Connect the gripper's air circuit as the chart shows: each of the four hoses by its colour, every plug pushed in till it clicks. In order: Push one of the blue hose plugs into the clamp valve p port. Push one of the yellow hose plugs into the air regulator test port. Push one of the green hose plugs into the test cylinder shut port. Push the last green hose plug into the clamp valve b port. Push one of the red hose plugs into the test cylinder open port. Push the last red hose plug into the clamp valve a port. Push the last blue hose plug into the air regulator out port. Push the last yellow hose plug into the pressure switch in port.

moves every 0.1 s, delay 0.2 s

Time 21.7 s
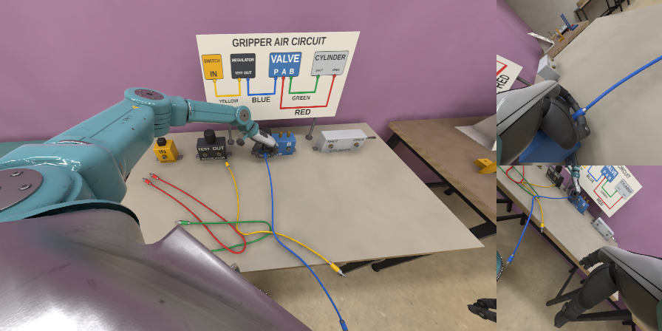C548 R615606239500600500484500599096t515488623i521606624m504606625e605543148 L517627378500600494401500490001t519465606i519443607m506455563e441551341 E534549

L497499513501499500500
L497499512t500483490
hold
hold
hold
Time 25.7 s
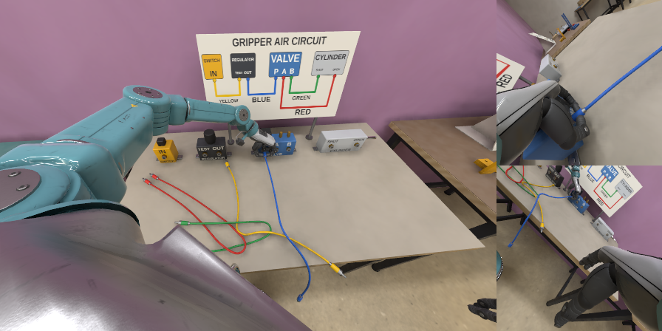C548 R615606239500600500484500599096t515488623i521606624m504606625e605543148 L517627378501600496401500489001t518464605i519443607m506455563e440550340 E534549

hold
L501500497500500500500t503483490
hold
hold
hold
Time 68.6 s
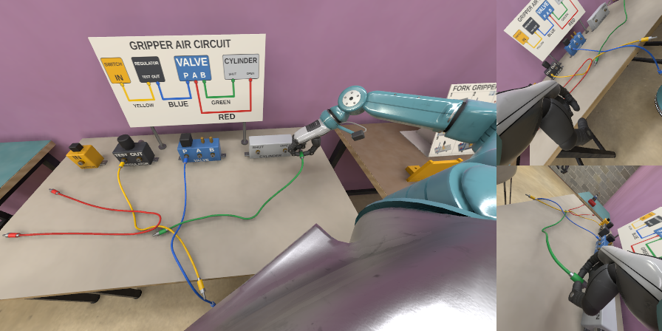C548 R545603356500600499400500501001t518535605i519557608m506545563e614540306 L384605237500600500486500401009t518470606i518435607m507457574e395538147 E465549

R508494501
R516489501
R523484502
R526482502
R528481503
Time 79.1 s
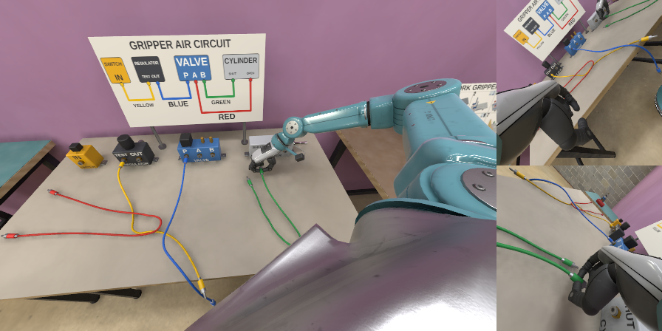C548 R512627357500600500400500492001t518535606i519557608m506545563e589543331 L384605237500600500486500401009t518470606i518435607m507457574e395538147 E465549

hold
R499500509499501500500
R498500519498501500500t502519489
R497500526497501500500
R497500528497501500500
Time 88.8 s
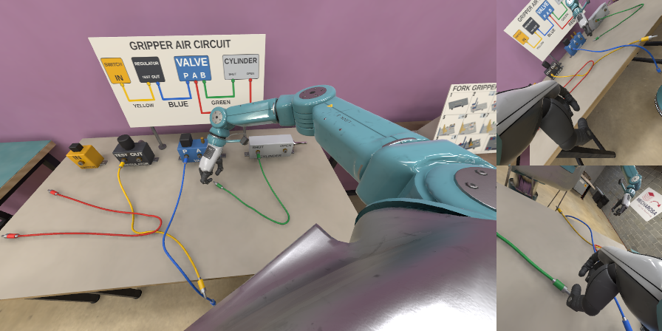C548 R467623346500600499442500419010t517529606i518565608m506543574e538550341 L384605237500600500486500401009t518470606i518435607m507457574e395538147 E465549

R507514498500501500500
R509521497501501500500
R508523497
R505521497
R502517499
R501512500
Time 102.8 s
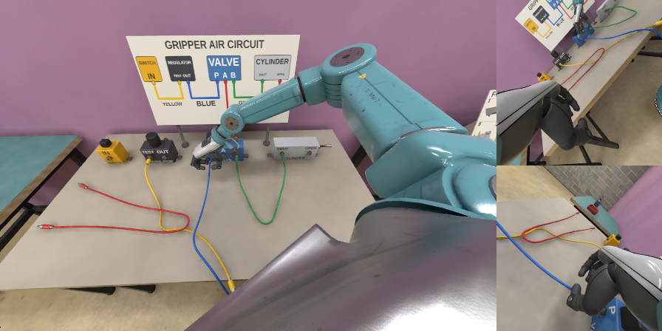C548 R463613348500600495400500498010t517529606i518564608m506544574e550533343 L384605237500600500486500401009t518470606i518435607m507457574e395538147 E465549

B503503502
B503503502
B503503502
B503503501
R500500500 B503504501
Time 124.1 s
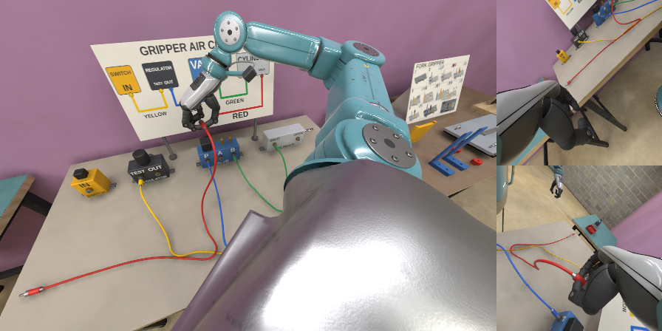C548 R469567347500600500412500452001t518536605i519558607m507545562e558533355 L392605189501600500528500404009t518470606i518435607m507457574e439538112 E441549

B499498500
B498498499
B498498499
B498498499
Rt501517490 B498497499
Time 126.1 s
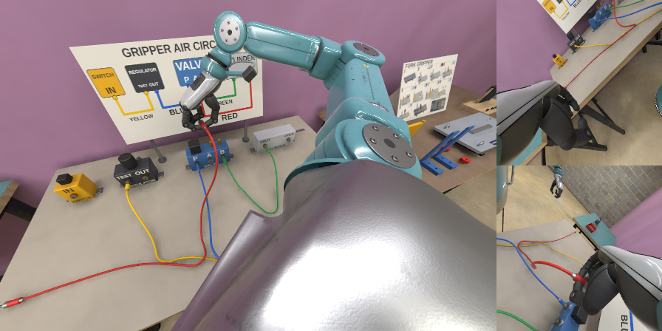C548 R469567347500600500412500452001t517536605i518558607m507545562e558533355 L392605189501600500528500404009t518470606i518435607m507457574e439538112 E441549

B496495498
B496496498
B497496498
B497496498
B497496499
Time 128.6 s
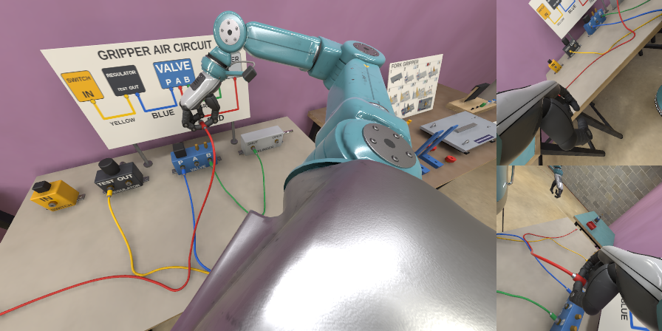C548 R469567347501600500412501452001t517536605i518558607m507545562e559533356 L393606189501600500528500404009t518470606i518435607m507457574e440538112 E441549

B465458481
B463456479
Rt504517490 B463457480
B467461482
B473468485
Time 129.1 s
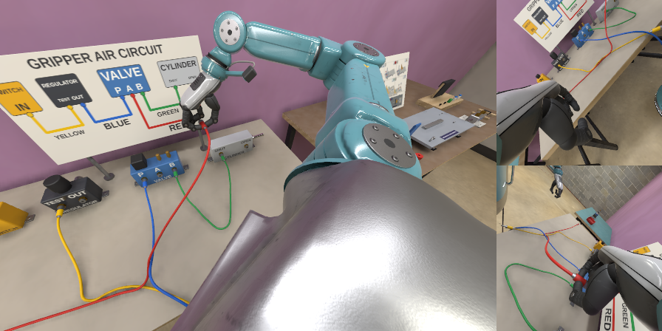C548 R469567347500600500412500452001t517536605i518558607m507545562e557533355 L392605189501600500528500404009t518470606i518435607m507457574e439538112 E441549

B482478490
B491489495
hold
hold
hold
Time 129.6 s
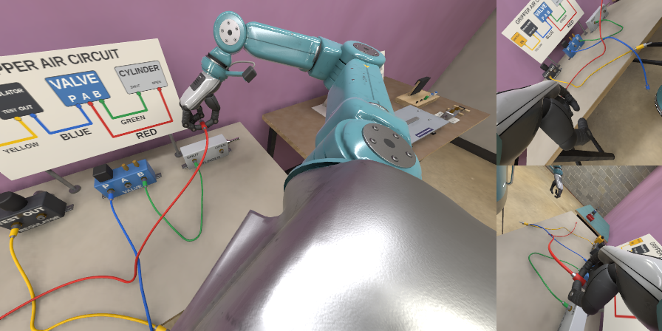C548 R468567347500600500412500452001t519536605i518558607m507545562e557533355 L392605189500600500528500404009t518470606i518435607m507457574e439538112 E441549

hold
hold
hold
hold
hold
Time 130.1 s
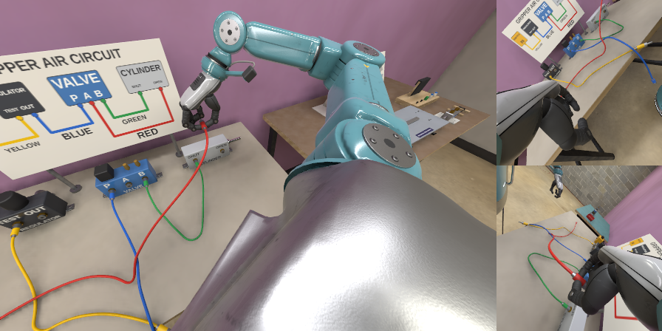C548 R469567347500600500412500452001t519536605i518558607m507545562e558533355 L392605189501600500528500404009t518470606i518435607m507457574e439538112 E441549

hold
E501500
E516500
E544500
E577500
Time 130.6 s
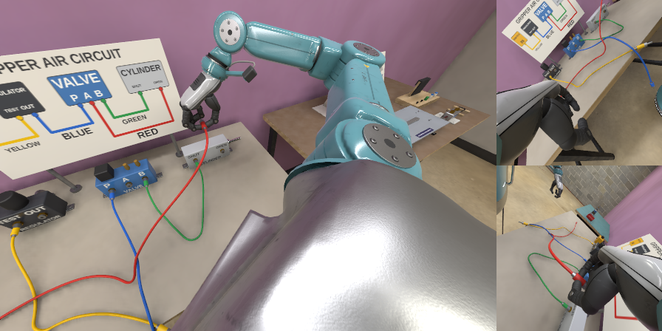C548 R470567347500600500412500453001t519536605i518558607m507545562e559533354 L392605191501600500526500404009t518470606i518435607m507457574e438538113 E442549

E602500
E610500
E597500
Rt500517490 E567500
hold
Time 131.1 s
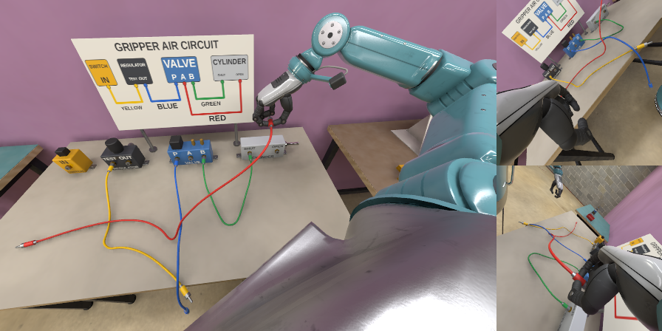C548 R527567347500600500400500500001t519536605i518558607m507545562e609533312 L384605246500600500478500402009t518470606i518435607m507457574e388538156 E470549

hold
hold
hold
hold
hold
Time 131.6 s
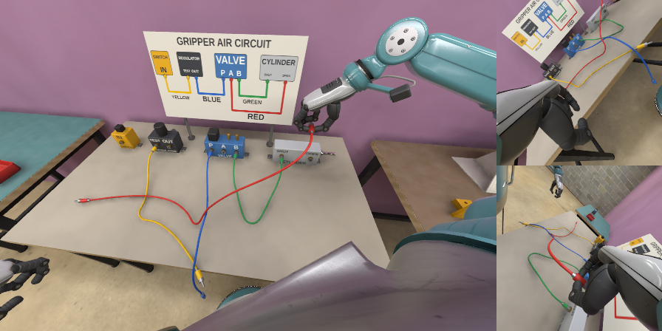C548 R541567343500600500401500512001t518536605i518558607m507545562e618533298 L387605260500600500466500406009t518470606i518435607m507457574e380538170 E477549

hold
hold
hold
hold
hold
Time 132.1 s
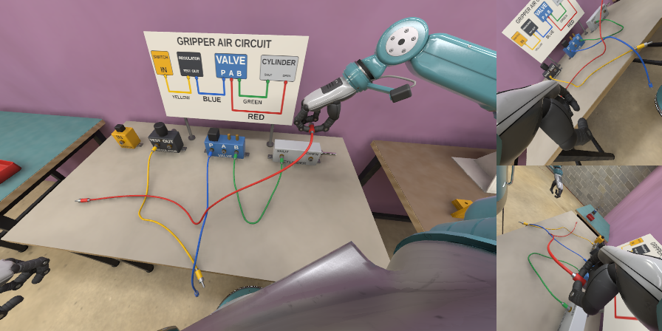C548 R541567343500600500401500512001t518536605i518558607m507545562e618533298 L387605260500600500466500406009t518470606i518435607m507457574e380538170 E477549

hold
hold
hold
hold
hold
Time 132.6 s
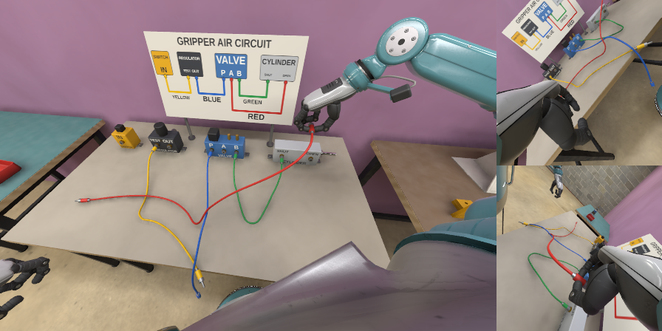C548 R541567343500600500401500512001t518536605i518558607m507545562e618533298 L387605260500600500466500406009t518470606i518435607m507457574e380538170 E477549

hold
hold
hold
hold
hold
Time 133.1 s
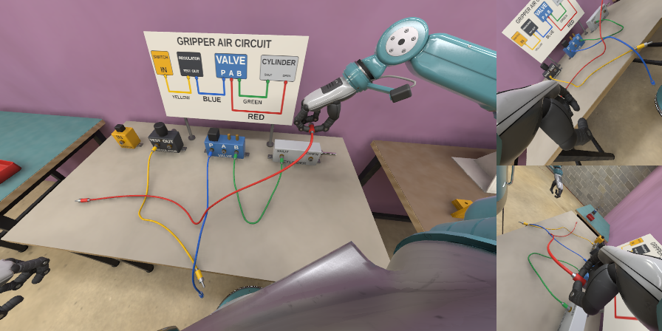C548 R541567343500600500401500512001t518536605i518558607m507545562e618533298 L387605260500600500466500406009t518470606i518435607m507457574e380538170 E477549

hold
hold
hold
Ri504483489
hold
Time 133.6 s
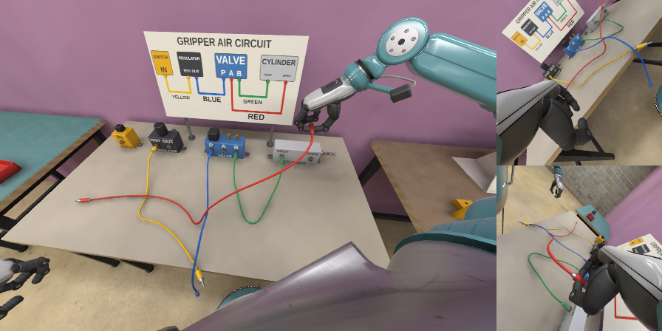C548 R541567343500600500401500512001t518536605i518558607m507545562e618533298 L387605260500600500466500406009t518470606i518435607m507457574e380538170 E477549

hold
hold
hold
hold
hold
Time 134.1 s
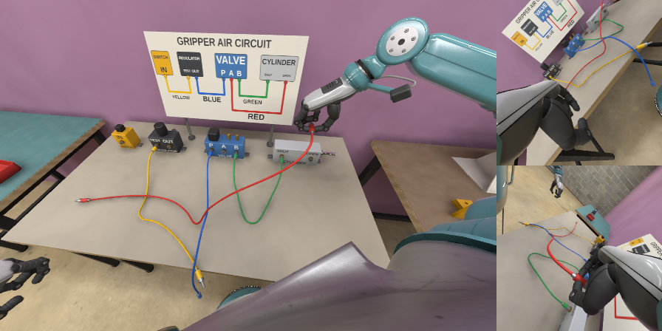C548 R541567343500600500401500512001t518536605i518558607m507545562e618533298 L387605260500600500466500406009t518470606i518435607m507457574e380538170 E477549

hold
hold
hold
hold
hold
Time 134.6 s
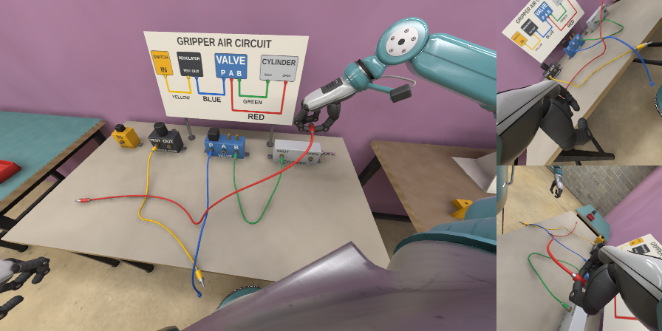C548 R541567343500600500401500512001t517536605i518558607m507545562e618533298 L387605260500600500466500406009t518470606i518435607m507457574e380538170 E477549

hold
hold
hold
hold
hold
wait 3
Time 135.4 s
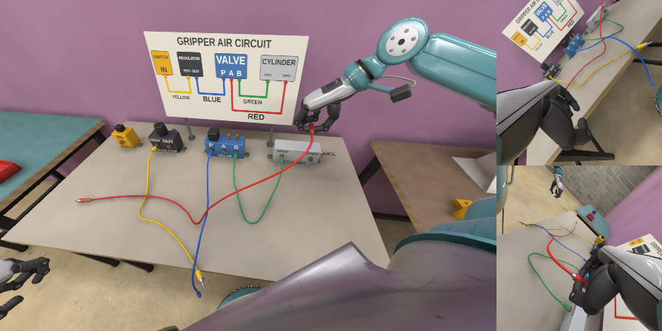C548 R541567343500600500401500512001t517536605i518558607m507545562e618533298 L387605260500600500466500406009t518470606i518435607m507457574e380538170 E477549

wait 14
R509501499
R520503497
R532505495
R539507495
R544508495
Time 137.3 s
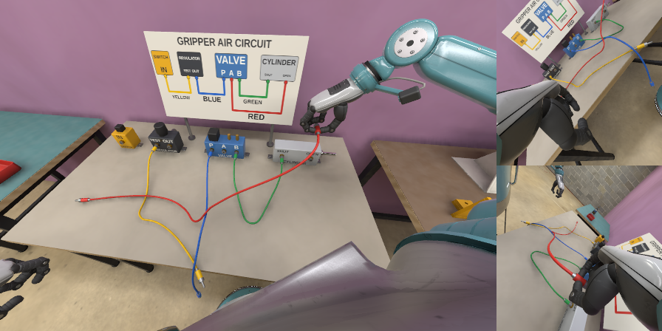C548 R548568342500600500401500512001t517536605i518558607m507545562e621535293 L387605260500600500466500406009t518470606i518435607m507457574e380538170 E477549

R545508494
R545507494
R545507494
R545508494e506508477
R544510494e505508479
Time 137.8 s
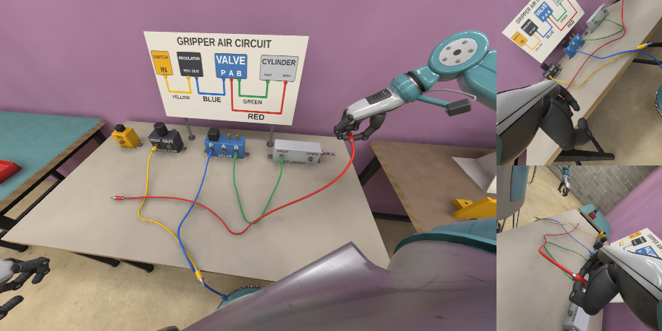C548 R572572339500600500401500512001t517536605i518558607m507545562e627539278 L387605260500600500466500406009t518470606i518435607m507457574e380538170 E477549

R541515494e504508481 Le499502500
R535523495
R519533497
R501540498
R485541500
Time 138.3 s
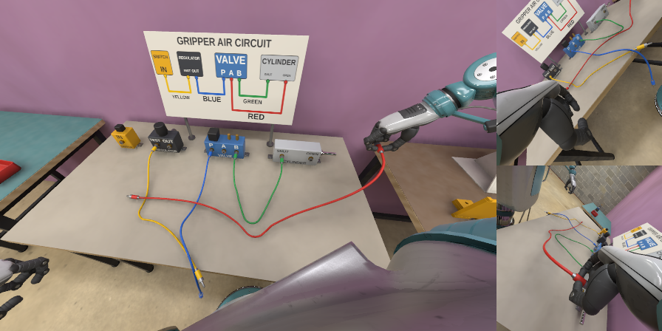C548 R590583337500600500401500512001t517536605i518558607m507545562e629542269 L387605260500600500466500406009t518470606i518435607m507457574e380538170 E477549

R477539501
R474538502
R474537502
R472536502
R471535502
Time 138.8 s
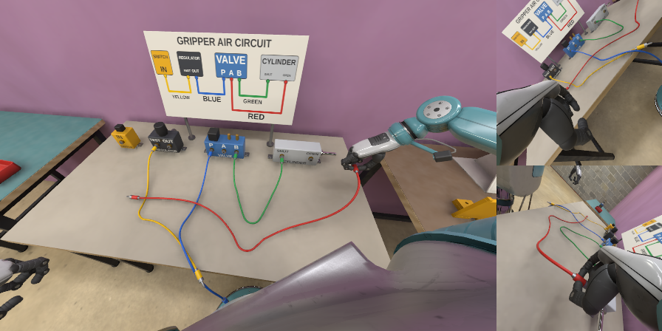C548 R580603337500600499401500512000t517536605i518558607m507545562e629541273 L387605260500600499466500406009t518470606i518435607m507457574e380538170 E477549

R469533503
R468531505
R471529512
R477526518
R488519520
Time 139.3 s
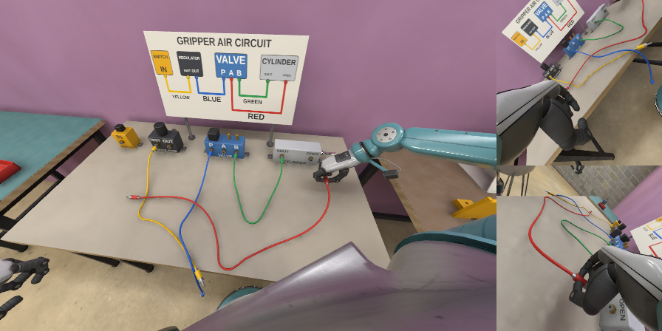C548 R564621340500600499401500512000t517536605i518558607m507545562e624540288 L387605260500600499466500406009t518470606i518435607m507457574e380538170 E477549

R497512518
R501506510
Rt503516491
hold
R500499500
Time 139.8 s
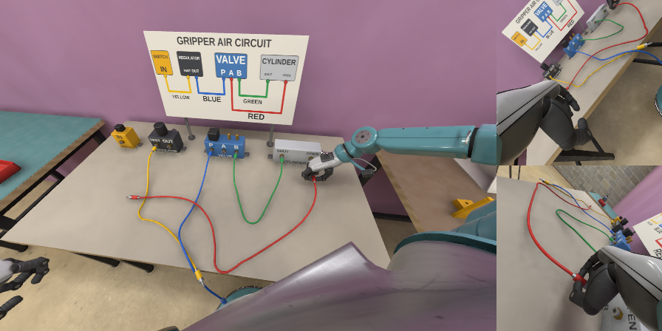C548 R561627347500600500401500512001t517536605i518558607m507545562e619540297 L387605260500600499466500406009t518470606i518435607m507457574e380538170 E477549

hold
hold
hold
R501500510499501500500
R502500519498501501500
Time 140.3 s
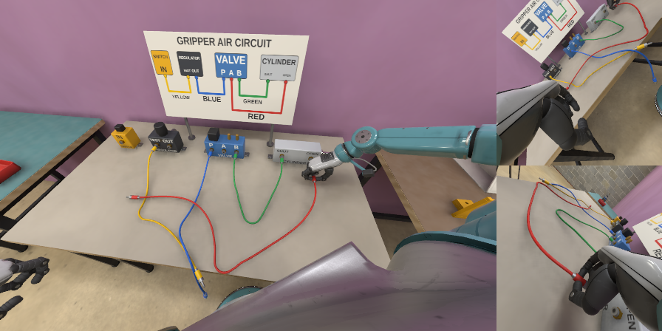C548 R561627347500600500401500512001t518536605i518558607m507545562e619540297 L387605260500600500466500406009t518470606i518435607m507457574e380538170 E477549

R503500526497501501500
R504501527
R503500525499501500500
R503500519
R502499514
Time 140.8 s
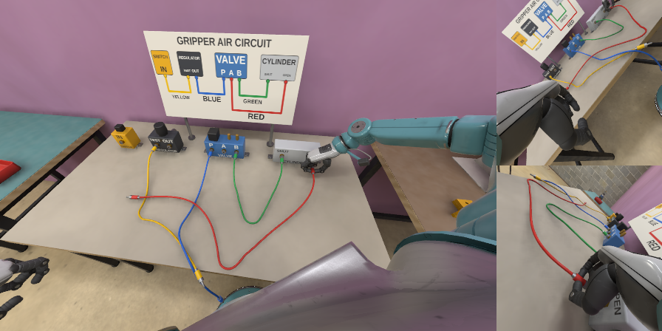C548 R562627358499600496401500514001t518536605i518558607m507545562e612542306 L387605260500600499466500406009t518470606i518435607m507457574e380538170 E477549

R501500510
R501500508
R501500507
R501500506500500500500
hold
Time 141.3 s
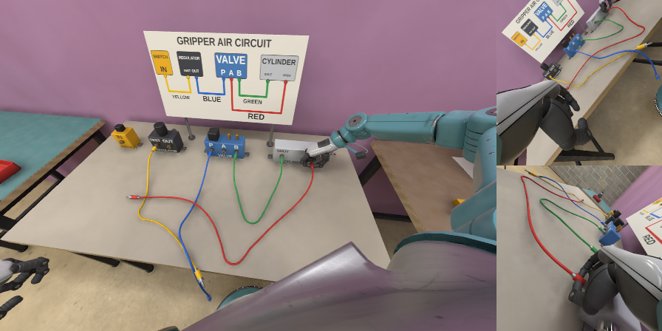C548 R563627364499600496401500514001t518536606i518558607m507545562e609542309 L387605260500600500466500406009t518470606i518435607m507457574e380538170 E477549

hold
hold
hold
hold
hold
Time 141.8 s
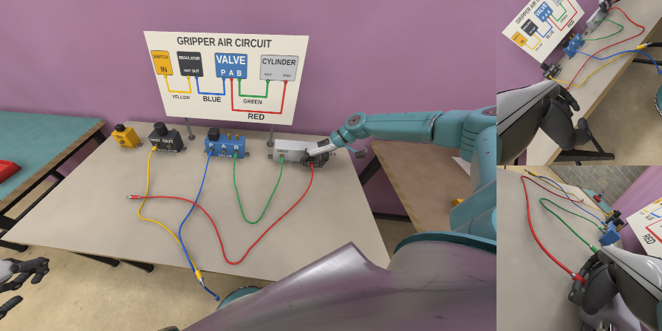C548 R563627364499600496401500514001t519536606i518558607m507545562e609543310 L387605260500600500466500406009t518470606i518435607m507457574e380538170 E477549

hold
hold
R501499507
R502498510
R502499510
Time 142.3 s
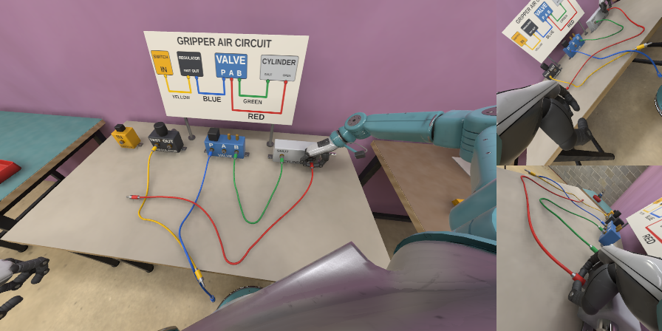C548 R563627365499600496401500514001t519536606i518558607m507545562e609543310 L387605260500600500466500406009t518470606i518435607m507457574e380538170 E477549

R503498511
R503499512
R503499512
R503499512
hold
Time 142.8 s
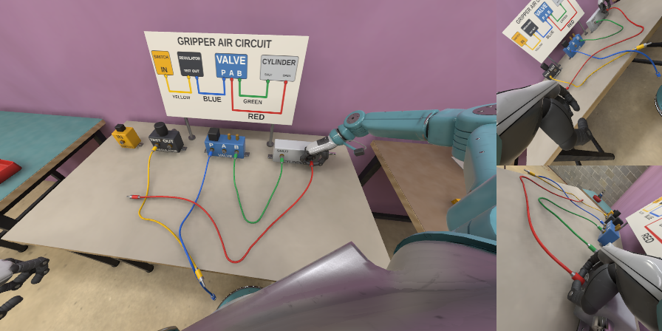C548 R564627367499600496401500513001t520536606i519557607m507545562e607543312 L387605260500600500466500406009t518470606i518435607m507457574e380538170 E477549

hold
hold
hold
hold
R501499504
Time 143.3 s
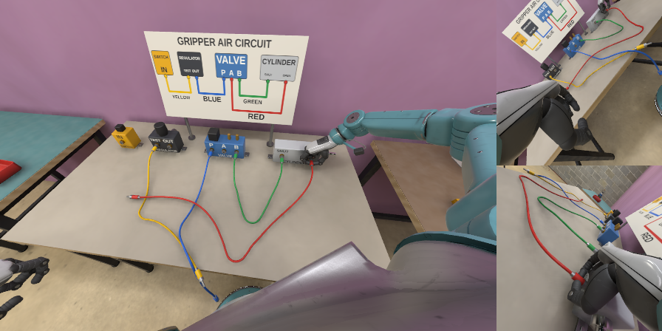C548 R564627367499600495401500513001t520535606i519557607m507545562e607543312 L387605260500600500466500406009t518470606i518435607m507457574e380538170 E477549

R500499501
R499499498
R499499497500500500500
R499499497t502517490
hold
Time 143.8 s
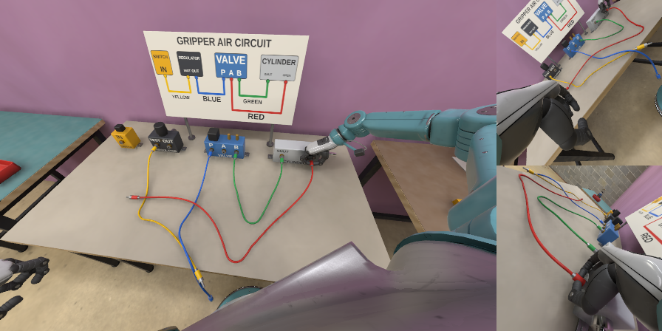C548 R563627366499600497401500514001t518536606i519557607m507545562e608543310 L387605260500600499466500406009t518470606i518435607m507457574e380538170 E477549

hold
hold
hold
hold
hold
